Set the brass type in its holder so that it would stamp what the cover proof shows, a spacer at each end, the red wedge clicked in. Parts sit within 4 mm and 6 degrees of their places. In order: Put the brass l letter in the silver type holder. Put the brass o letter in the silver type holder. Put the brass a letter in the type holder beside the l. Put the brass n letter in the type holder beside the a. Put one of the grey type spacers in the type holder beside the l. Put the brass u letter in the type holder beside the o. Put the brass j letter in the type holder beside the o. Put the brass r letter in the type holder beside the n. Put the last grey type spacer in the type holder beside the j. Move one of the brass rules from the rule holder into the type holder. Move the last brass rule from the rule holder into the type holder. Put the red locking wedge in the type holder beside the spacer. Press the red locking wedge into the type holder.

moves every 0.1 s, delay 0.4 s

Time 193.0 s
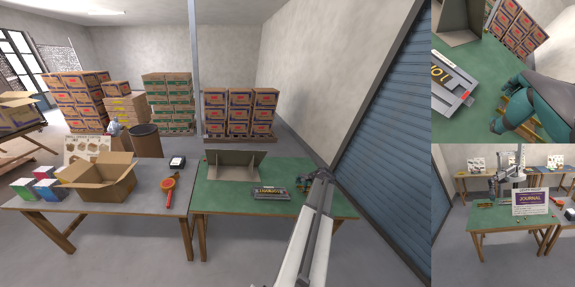C530 R640678416499600500505500600057t515510622i521584623m504580623r488584620l473581606e626627369

R513510501t500509500i500495500r500495500
R504505500t500509500i500496500
R500501500t500503499m500498500
Rt500501500m500499500l500504500
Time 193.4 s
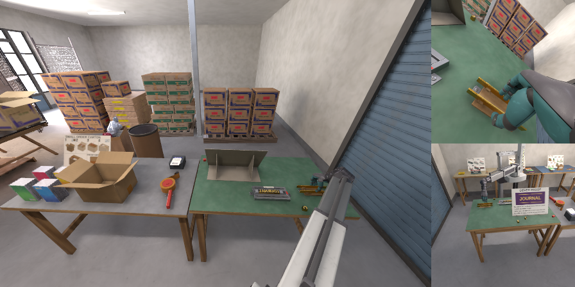C530 R657680415499600500505500600036t515518622i521571623m504567623r488570620l473571608e641629370

Rt500502500l500501500
R499503501t500506499i500497500m500499500l500499500
R498509500t500503500i501500500m500501500l500501500
R498513499l500499500
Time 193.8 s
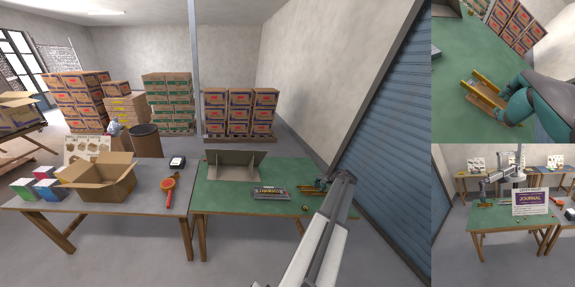C530 R660683415500600500505500600023t515528622i521565623m504565623r488566620l473568608e644631371

R498514500
R499510500i500501500l500499500
Rl500499500
R499501501
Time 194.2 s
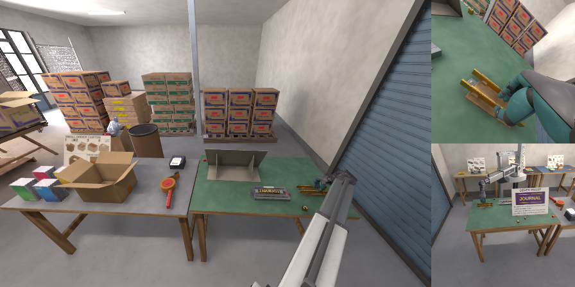C530 R660684415500600500505500600018t515531622i521564623m504564623r488565620l473569608e644633370

hold
hold
Rt500504500i500495499m500496500r500495500l500502500
Rt500505500i500493499m500495500r500494500l500501500
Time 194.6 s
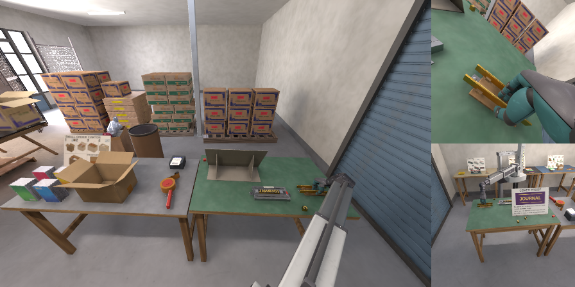C530 R660689415500600500505500600020t515530622i521565623m504566623r488565620l473568608e644636370

Rt500505500m500495500r500494500
Rt500504500i500498500m500495500r500494500
Rt500504500i500498499m500495500r500494500
Rt500504500i500495499m500495500r500494500
Rt500504500i500497499m500495500r500498499
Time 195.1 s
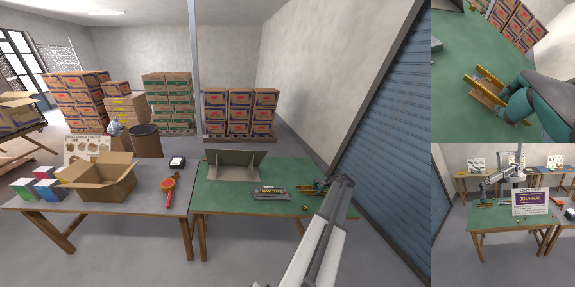C530 R660689415500600500505500600013t515533622i521561622m504562623r488562620l472569608e644636370

Rt500504500i500503501
Rt500507497i499500500m500497499r500497499l500498500
Rt503522489i499491497m500493496r500496499l500494500
Rt505534479i499482493m500489493r501494498l500491500
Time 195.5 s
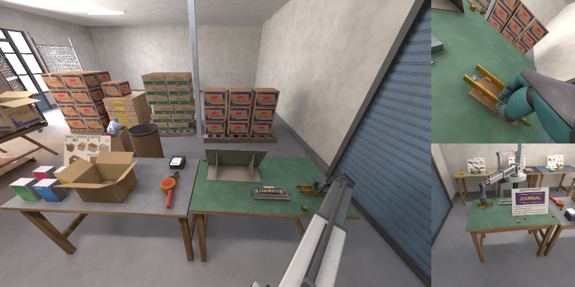C530 R660689415500600500505500600004t515538622i521557621m504557623r488555620l472569608e644636370

Rt506535476i499481492m501487492r501492497l500490499
Rt506535477i499481492m501486493l500490499
R499499500l500493499
Rr502492497
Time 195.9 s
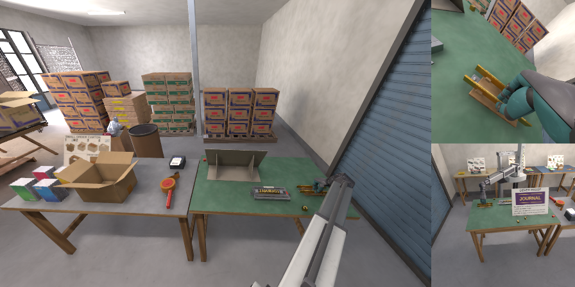C530 R660689415500600500505500600000t515541622i521556621m504556624r487555620l472566608e644636370

Rm503485493r502491496
hold
R500498500t505530482i501484493m503487493r501492497
R499496500t504527485i501486495m502488494r501493497
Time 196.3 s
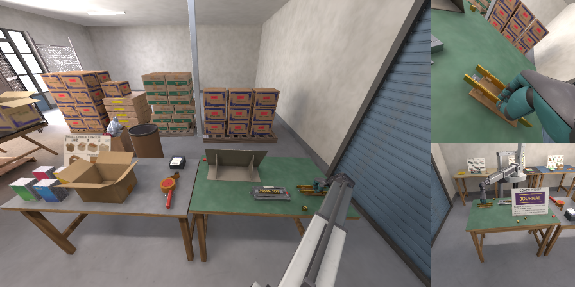C530 R660689415500600500504500600000t515542621i520555621m502555623r487555620l472554607e644636370

R499494500t503524487i499488495m501489494
R499491500t502523488i496489496m501490495r501494497
R499488500t502521489
R499487500t502521490i499490497r500495498
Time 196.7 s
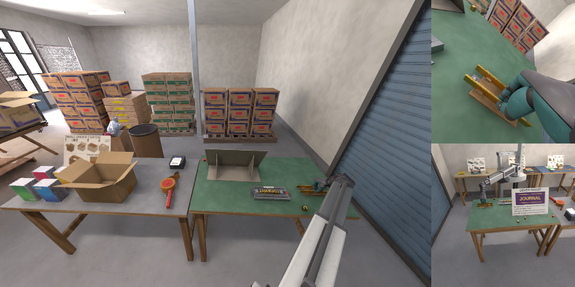C530 R660689415500600500504500600000t515542621i521555621m503555623r488555620l472553607e644636370

R499489501t502519490i499487495m500492496r499500500
R499494501t501519491r500502501
Rt501518491i499488496r500501501
Rr500499500
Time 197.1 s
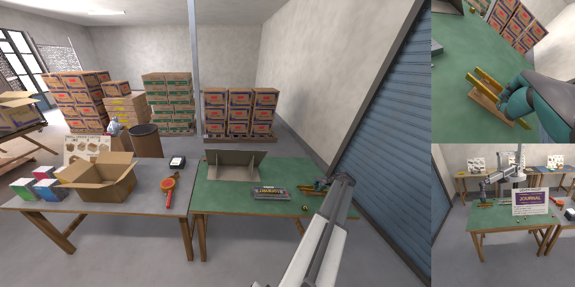C530 R660685415500600500505500600000t516542621i521557622m505554623r488552618l472553607e644634370

hold
R494495500t501517492r500498499
R486486499
R471483497499498500500
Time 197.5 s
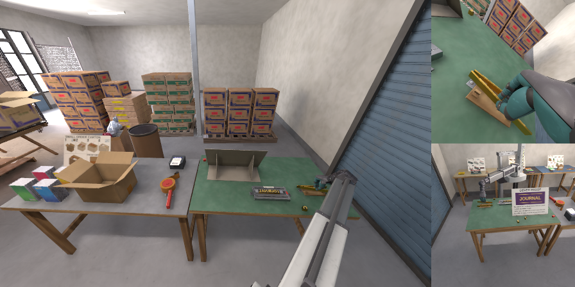C530 R660683415500600500505500600000t516542621i521557622m504554623r488553619l472553607e644631370

R453488495499496500500
R441494493499496499500
R437498492499496499500
R436500492499495500500
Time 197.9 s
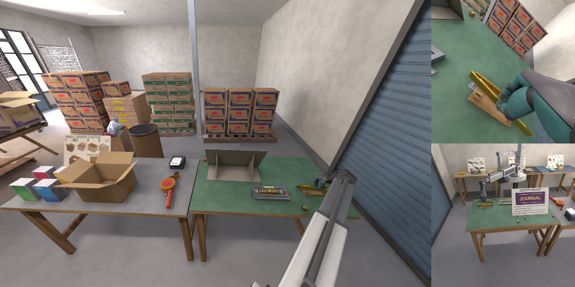C530 R657680414500600500505500600000t516542621i521557622m504554623r487552619l472553607e641629370

R436500493500495500500
R436500493500495500500
R436500493499495500500
R437501493499496500500
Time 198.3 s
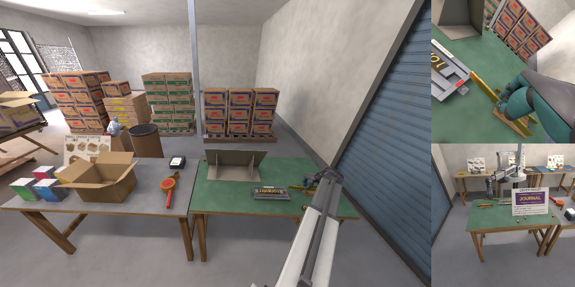C530 R634677411501600499499501600000t516542621i521557622m504554623r488552619l472553607e620626366

R438502493499496500500t500517492
R450506494499496500500
R470514497
R486515499500499501500
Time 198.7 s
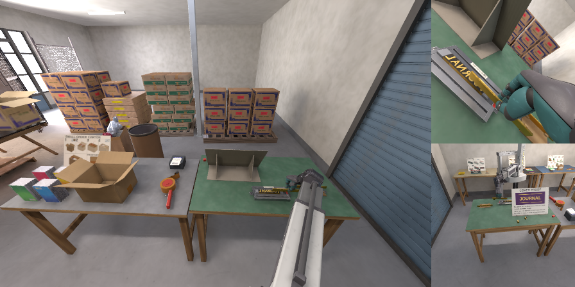C530 R606677408502600499492502600000t516542621i521557622m504554623r488552619l472553607e597626361

R495507501500499501500
hold
hold
hold
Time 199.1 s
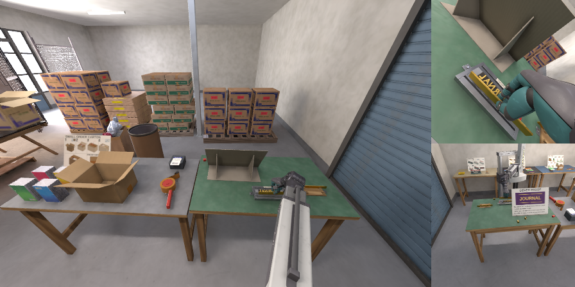C531 R592682403504600498487503599000t516542621i521557622m504554623r488552619l472553607e585630355

R500501501500499501500
R501503501500498502500
R503504502501498502500
R502504503501499502500
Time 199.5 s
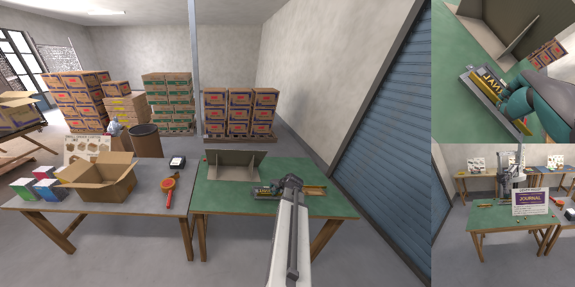C530 R584682405503600498486503599000t516542621i521557622m504554623r488552619l472553607e579630357

R500504503
R500504503t499517493
R500503502
R499502501
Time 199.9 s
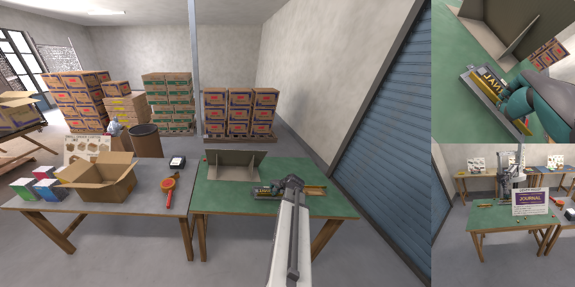C530 R585683406501600499484502599000t516542621i521557622m504554623r488552619l472553607e581631358

R499502500
R498503499500500501500
R498504500500500502500
R499505501500500503500
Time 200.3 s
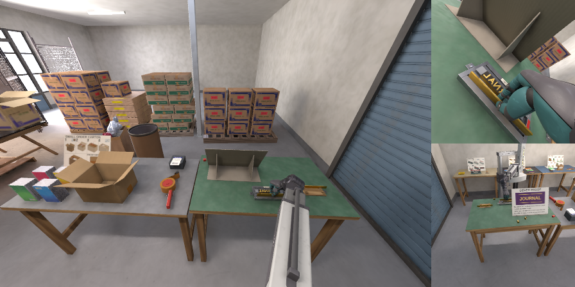C530 R585685406499600499484501599000t515541622i521557622m504554623r488552619l472553607e581633359

R499500501500500500500
Rt500518491m500494497
hold
hold
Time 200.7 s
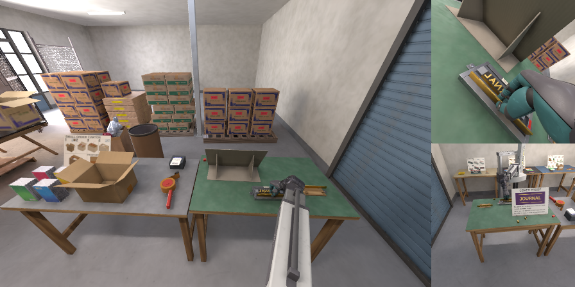C530 R591686407498600499484500599000t515541622i521556621m504554622r488551618l472553607e588633359

hold
hold
R500495499499500499500
R501490497
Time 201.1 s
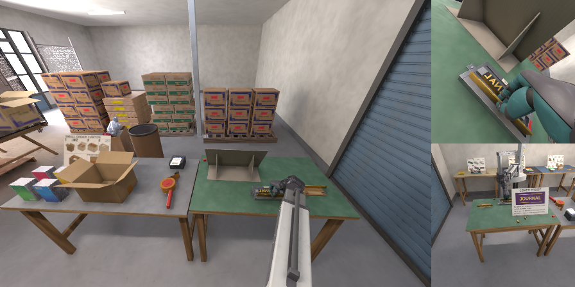C531 R590687404498600499484500599000t515541622i521556621m503553622r488551618l472553607e587635356

R500492498499499499500
hold
hold
R500500501
hold
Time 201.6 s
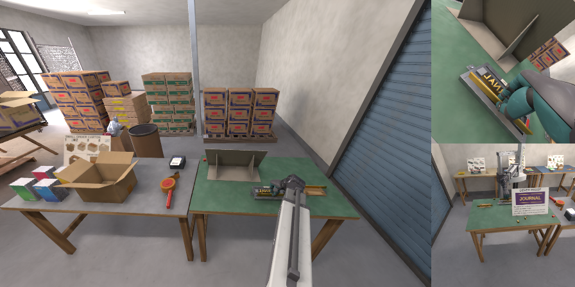C530 R585683405499600499484501599000t515541622i521556621m503554622r488551618l472553607e581632358

hold
R499500502500502499500
R498502503499506497500
R498504504499507497500
R499504504
R500503503500500499500
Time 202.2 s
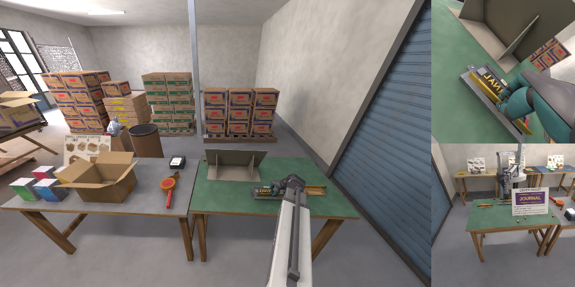C530 R585683405499600498483502599000t515541622i521556621m503554622r488551618l472553607e581631358

R500502502500498499500
R499501501
R499501501500498500500
R499502501
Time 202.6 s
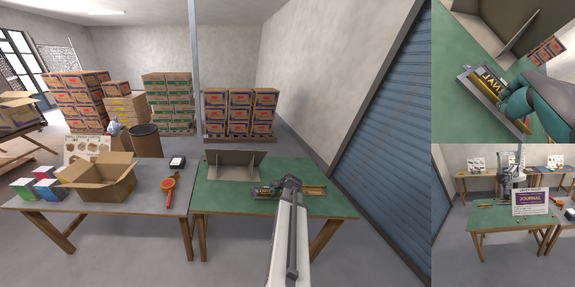C530 R591685406502600497492503600000t515541622i521556621m503554622r488551618l472553607e584632358

R499502500500500500500
R499502500500501501500
R498504500500501502500
R498505500500500502500
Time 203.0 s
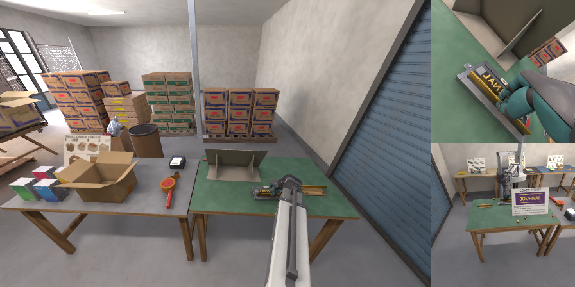C530 R585685407503600497488503599000t515541622i521556621m503554622r488551618l472553607e578632359

R500500501500500500500
R499500501
hold
hold
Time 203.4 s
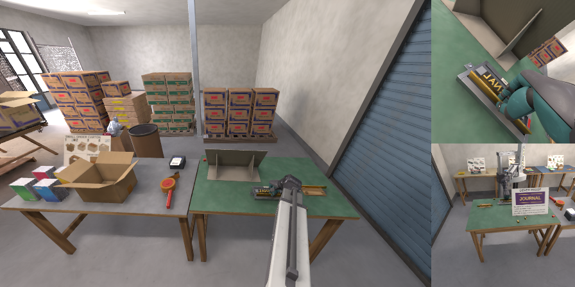C530 R590686407501600498488502599000t515541622i521556621m503553622r488551618l472553607e585633360

hold
hold
R500495498499500500500
R501490497499500499500
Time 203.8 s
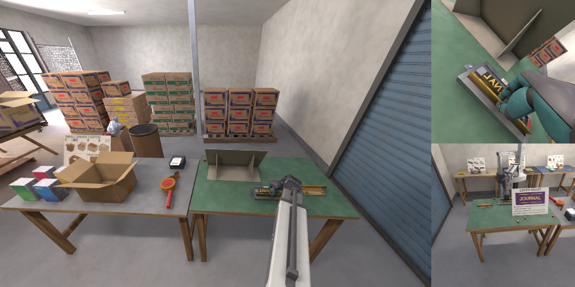C530 R590686407501600498488502599000t515541622i521556621m503554622r487552619l472553607e585633359

R502492498
R501497500500500499500
hold
R499499501
hold
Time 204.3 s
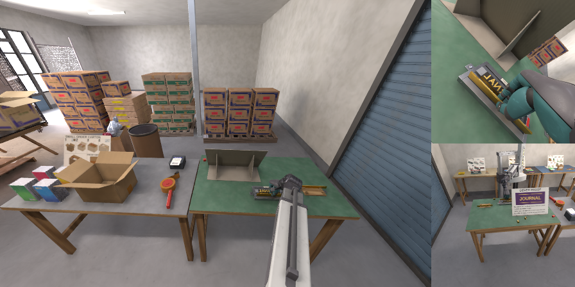C530 R584684406502600497489503599000t515541622i521556621m503554622r487552619l472553607e578631358

R499502501499498500500
R500504502499497500500
R500504503t502518492i499488496m501494498
R500503503
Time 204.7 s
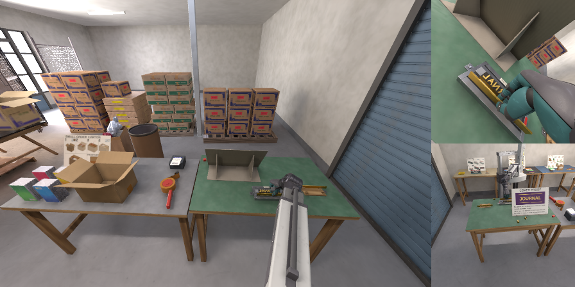C530 R585683406503600497489503599000t515541622i521556621m503554622r487552619l472553607e578630358

R500502502500501499500
R500502502500502499500
R499502502500502500500
R500501501500502500500
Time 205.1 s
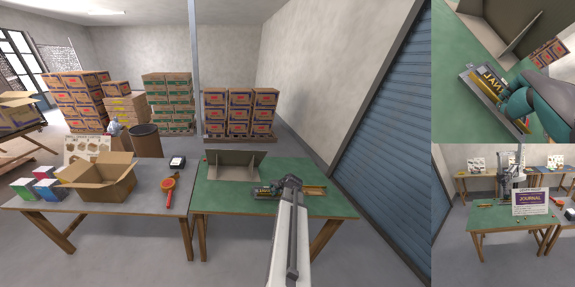C530 R585685406503600496486504599000t515541622i520556621m503554623r487552619l472553607e579631359

R500501500
R499502500500499500500
R498503500500498501500
R498504500500499503500
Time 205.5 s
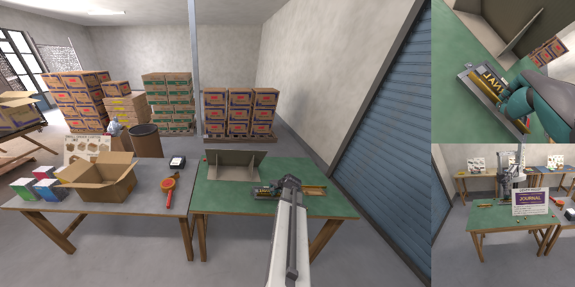C530 R585685407503600496489504599000t515540622i520555621m504553623r487552619l472553607e578632359

R500500501500500500500t502519491i500490496r500501500
hold
hold
hold
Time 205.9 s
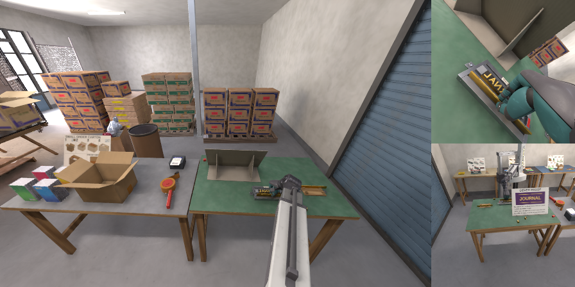C530 R591686407502600497487503599000t515540622i520555621m504553623r488551618l472553607e585633360

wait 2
R500495499500500499500
R500490497
R500492497
hold
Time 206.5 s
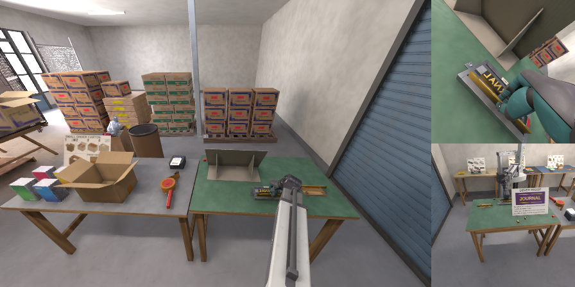C530 R591686407503600497487504599000t515541622i520556621m504554623r487552619l472553607e585632360

R500499501
hold
hold
hold
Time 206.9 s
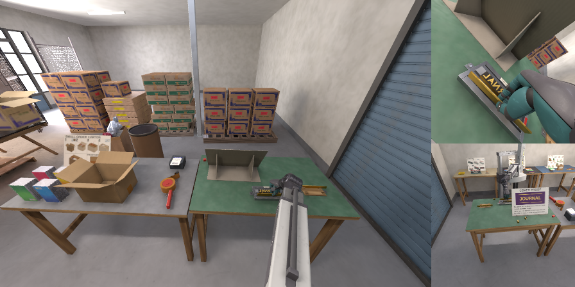C530 R585683405503600497488503599000t515541622i520556621m504554623r487552619l472553607e578630358

R499501501500502498500
R498503502500504497500
R497504503500505497500
R498503503500503498500
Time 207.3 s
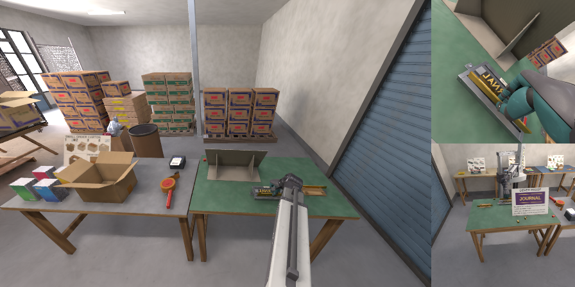C530 R585683405503600497488504599000t515541622i520556621m504554623r487552619l472553607e578630358

R499503503
R500502503500499499500
R499502502500497499500
R499502501500497500500
